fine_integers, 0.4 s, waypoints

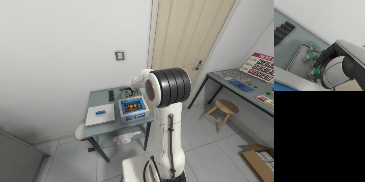R 683 17 65, 3 0 -100, 100 -9 3, 13, tips 21 50 177, 34 85 178, 9 82 178, -14 57 92, -30 56 83. Base. Camera 23 135 710, 73 -20 -65, -26 -97 0
68250,1679,6499,23080,21020,357,1276,2126,4975,17655,3364,8536,17780,899,8226,17752,-1368,5737,9169,-3017,5562,8331,0,0,0

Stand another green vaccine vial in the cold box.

68237,1647,7084,23075,21019,353,0,2231,5733,17443,3267,8135,17635,895,8090,17680,-1460,5777,8505,-2886,5663,7786,1,6,0
